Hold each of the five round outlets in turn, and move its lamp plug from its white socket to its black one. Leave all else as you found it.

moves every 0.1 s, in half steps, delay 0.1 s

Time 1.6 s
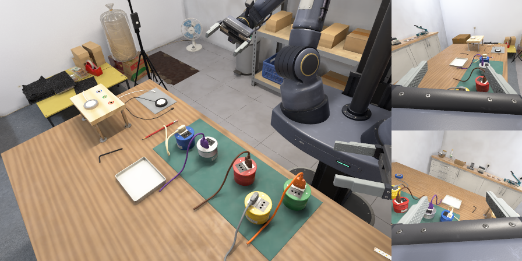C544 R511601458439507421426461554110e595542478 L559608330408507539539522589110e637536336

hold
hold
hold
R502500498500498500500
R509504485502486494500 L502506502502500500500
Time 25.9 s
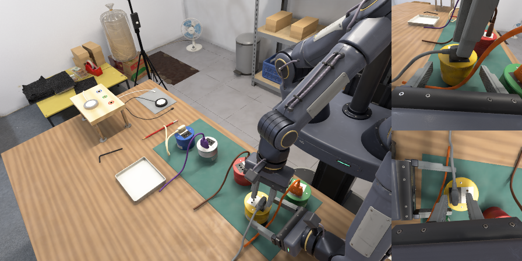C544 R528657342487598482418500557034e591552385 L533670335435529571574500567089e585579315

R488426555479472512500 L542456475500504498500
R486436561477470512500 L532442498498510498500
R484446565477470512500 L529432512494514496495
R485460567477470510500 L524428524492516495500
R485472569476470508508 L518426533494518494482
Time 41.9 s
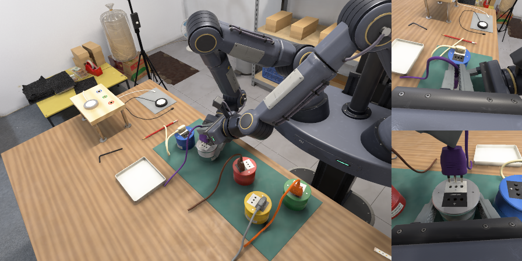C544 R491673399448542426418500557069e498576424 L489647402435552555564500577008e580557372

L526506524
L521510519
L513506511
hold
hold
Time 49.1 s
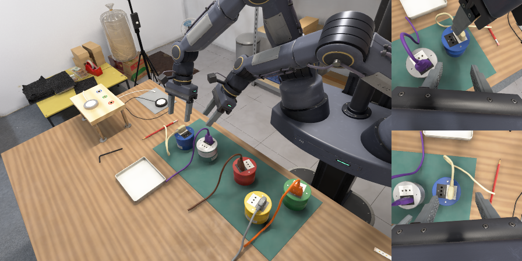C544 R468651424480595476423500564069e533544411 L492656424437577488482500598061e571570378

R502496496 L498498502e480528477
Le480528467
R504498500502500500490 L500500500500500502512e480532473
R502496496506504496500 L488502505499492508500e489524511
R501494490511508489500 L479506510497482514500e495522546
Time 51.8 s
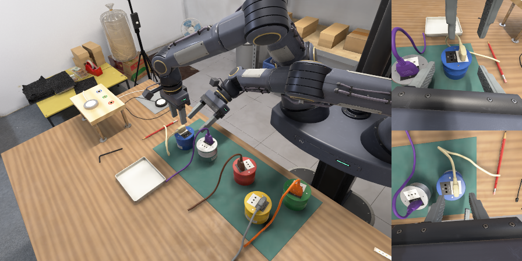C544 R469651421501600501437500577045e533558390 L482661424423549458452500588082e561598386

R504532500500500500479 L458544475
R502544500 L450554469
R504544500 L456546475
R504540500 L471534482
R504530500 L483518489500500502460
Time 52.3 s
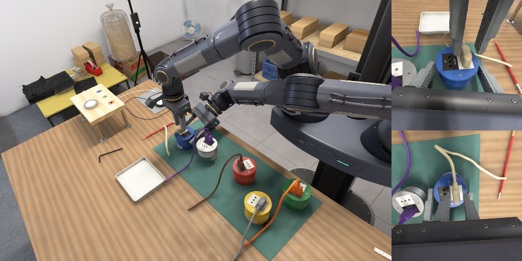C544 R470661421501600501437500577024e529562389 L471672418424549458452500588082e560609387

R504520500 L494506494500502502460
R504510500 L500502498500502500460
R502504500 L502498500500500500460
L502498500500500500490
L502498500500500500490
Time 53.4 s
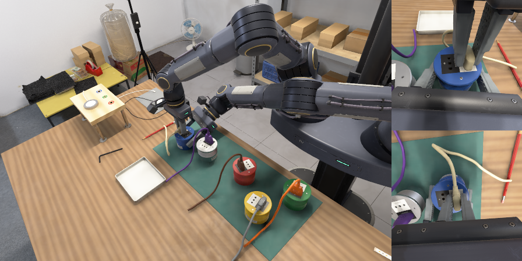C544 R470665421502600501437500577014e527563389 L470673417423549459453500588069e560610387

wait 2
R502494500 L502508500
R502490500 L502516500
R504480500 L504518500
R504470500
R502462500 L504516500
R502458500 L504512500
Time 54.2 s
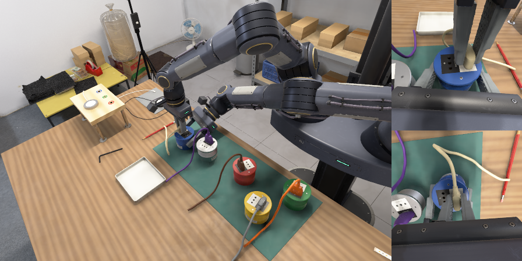C544 R470662421501600501437500577014e529562390 L469673417423548458453500588069e560611387

R502472500 L504506500
R504488498 L504502500
R511496489 L504500500
R521496479
R524502474
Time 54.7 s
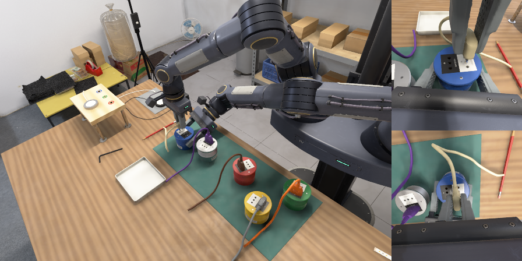C544 R472658418502600501437500577014e532560389 L469673417423548458453500588069e560610387

R521504481
R513504489
hold
hold
hold
R500500498
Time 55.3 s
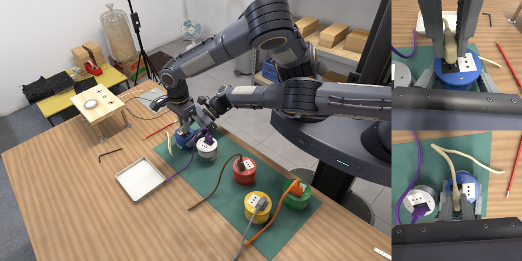C544 R474659416502600501437500577014e534559387 L469673417423548459453500588069e560610387

R500504498
R502512498
R502518500
R502520500
R502520500
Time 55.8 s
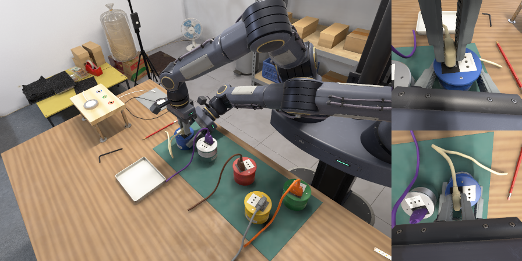C544 R474662416502600501437500577014e533561387 L469673417423548459453500588069e560610387

R502522500
R502522500
R502522500
R502524500
hold
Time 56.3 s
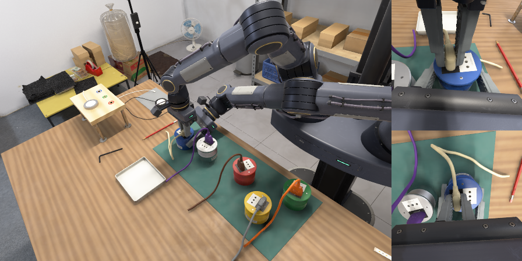C544 R474665416501600501437500577014e531562387 L469673417423548459453500588069e560611387

R502514500
R502502500e499506492 L504502500
R502494500 L504506500
R502492500
hold
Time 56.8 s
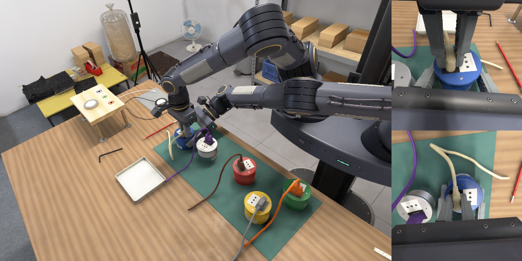C544 R474665416502600501436500577014e531563386 L469673417423548459453500588069e560610387

hold
R502494500500500500510 L504502500
R502496500 L504500500502500500512
L504498500
hold
R502496500
hold
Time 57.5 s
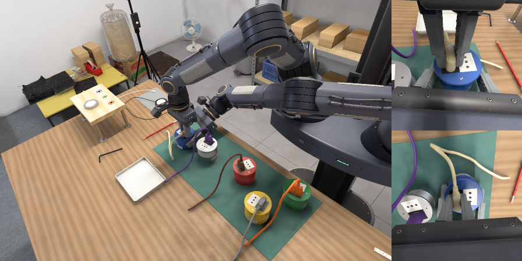C544 R474665416502600501437500577014e531563386 L470673417423549459453500588081e560610387

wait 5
R504498500
hold
R504498500
hold
hold
R502480500 L510490503
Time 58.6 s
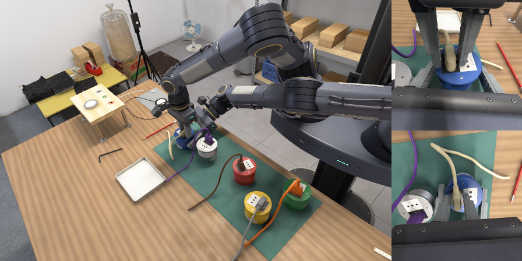C544 R474665415502600501436500577024e532562386 L470673417423549459453500588081e560610387

R502460500 L519480509
R498434500 L529466514
R492420499 L537458517
R484412497 L539444519
R480414497 L539436519
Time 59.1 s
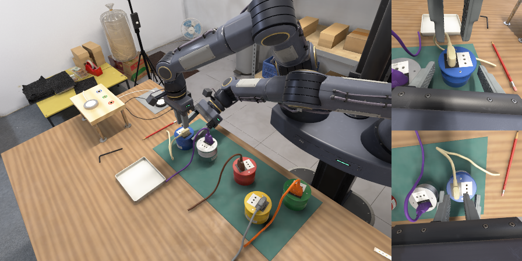C544 R472649415501600501436500577024e537556389 L477665421423549459453500588081e560602385

R480424497 L533434518
R482440499e502494506 L527442514e501480490
R490466499 L517464507e497498488
hold
R502498500
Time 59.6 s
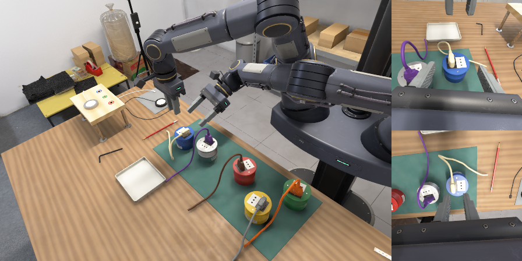C544 R468636415502600501437500577024e538554391 L482653423423549459453500588081e561596383

L502498500
hold
hold
L502498500
hold
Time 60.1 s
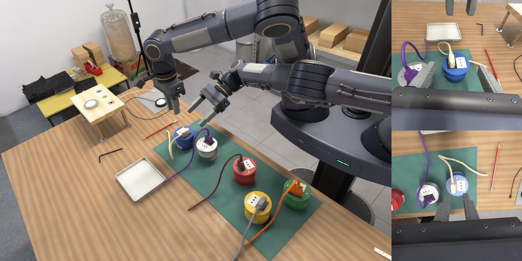C544 R468636415502600501436500577024e538554391 L482653423423549459453500588081e561596383

hold
hold
hold
hold
hold
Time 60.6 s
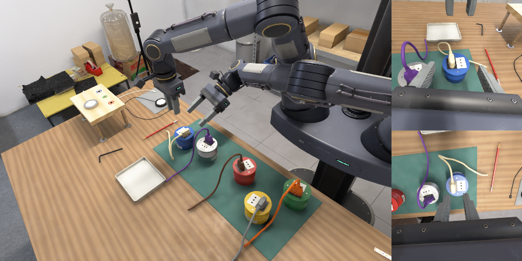C544 R468636415502600501436500577024e538554391 L482653424423549459453500588081e561596383

done
